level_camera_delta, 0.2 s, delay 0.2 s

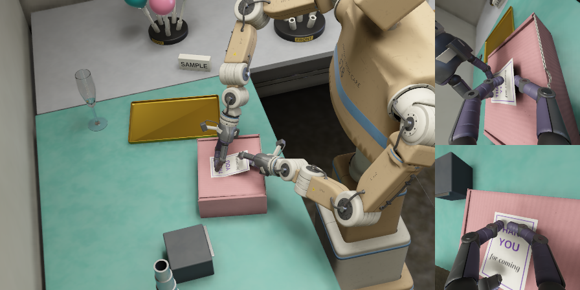R -112 1522 1312, -30 86 -42, -19 38 91, 4, tips 0 -14 146, 0 6 144. L -20 1507 1318, -59 49 64, 65 76 2, 14, tips 0 17 146, 0 -14 146. Base. Camera 1628, -5 73 68, 100 7 0

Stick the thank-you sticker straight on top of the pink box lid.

R500507501500500500530t500500500i500531508 L507500502500501499499t500499500i500501500 B500500500
